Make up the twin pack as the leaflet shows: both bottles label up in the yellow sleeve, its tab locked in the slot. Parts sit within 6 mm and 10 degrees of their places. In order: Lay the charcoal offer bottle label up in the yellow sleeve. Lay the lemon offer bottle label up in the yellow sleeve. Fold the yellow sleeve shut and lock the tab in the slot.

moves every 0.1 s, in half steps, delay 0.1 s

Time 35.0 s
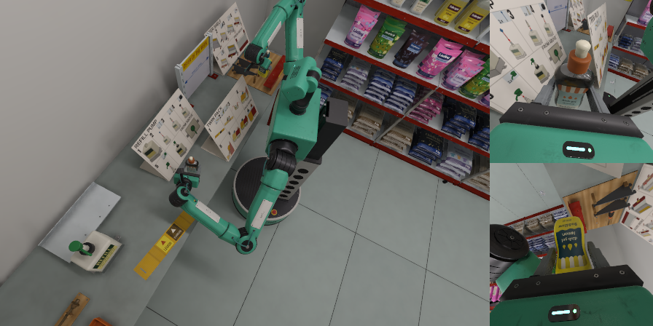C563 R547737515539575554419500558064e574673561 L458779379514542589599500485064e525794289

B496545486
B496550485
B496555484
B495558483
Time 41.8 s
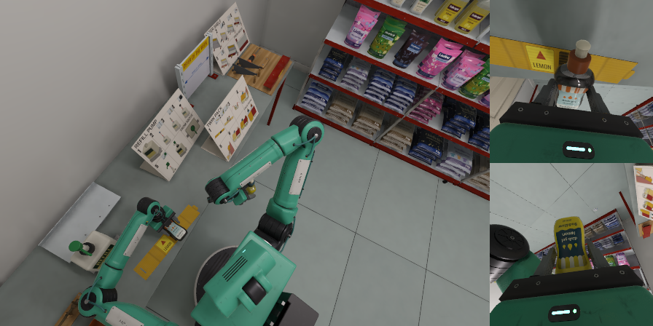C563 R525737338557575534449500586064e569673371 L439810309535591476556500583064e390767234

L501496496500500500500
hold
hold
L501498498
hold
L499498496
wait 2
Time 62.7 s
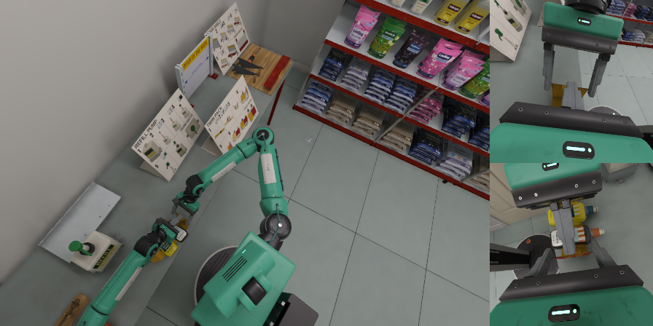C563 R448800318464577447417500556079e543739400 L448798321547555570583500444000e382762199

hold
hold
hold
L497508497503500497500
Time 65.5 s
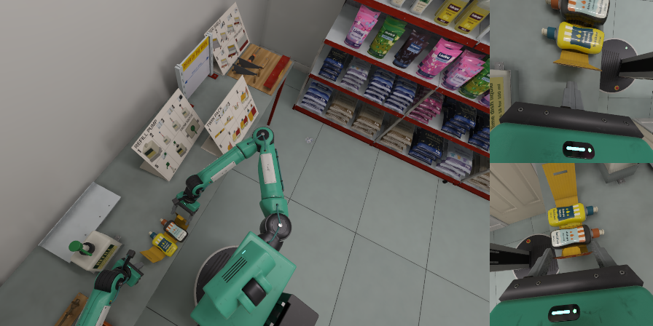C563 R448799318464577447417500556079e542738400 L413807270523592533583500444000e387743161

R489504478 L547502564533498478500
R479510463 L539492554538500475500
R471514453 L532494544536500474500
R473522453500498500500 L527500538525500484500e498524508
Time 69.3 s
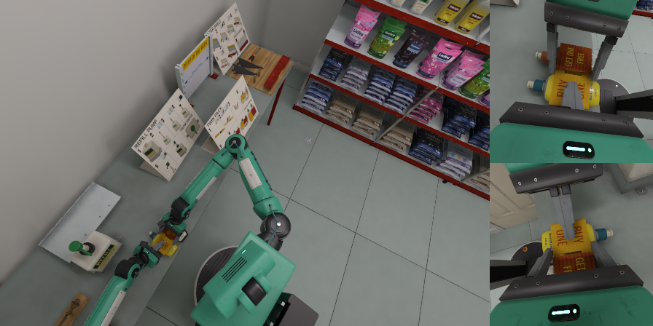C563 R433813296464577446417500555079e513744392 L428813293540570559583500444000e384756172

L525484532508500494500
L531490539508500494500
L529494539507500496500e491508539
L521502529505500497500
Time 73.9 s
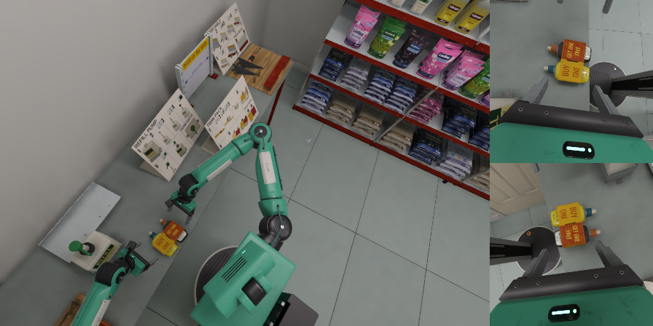C563 R447788317471585456417500555094e536727398 L420788281530585544583500444091e386738165

hold
hold
hold
hold
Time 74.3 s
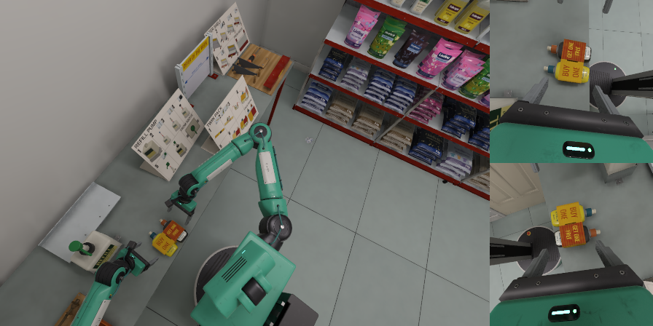C563 R447788317471585456417500555094e536727398 L420788281530585544583500444091e386738165

done
